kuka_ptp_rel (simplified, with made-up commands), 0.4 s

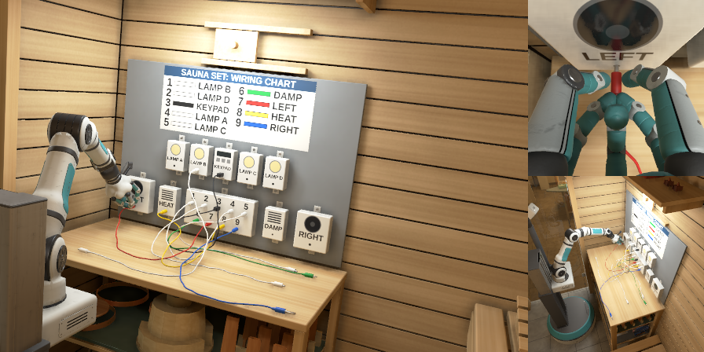R joints -25 30 84 147 -30 12, 768 249 97, 67 0 -75, -60 -59 -54, 20, tips 0 -24 147, 24 -8 147, 2 8 145, 13 -17 93, -8 1 146. Torso joints 588. Base. Camera -893 -927 609, 92 35 -17, 37 -92 11

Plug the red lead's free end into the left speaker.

PTP_REL {A1 0.44, A2 1.58, A3 -2.48, A4 1.25, A5 -0.54, A6 -1.65}
GRIP(17.3)
SET_middle({middle_x 1.2, middle_y -1.2, middle_z -0.1})
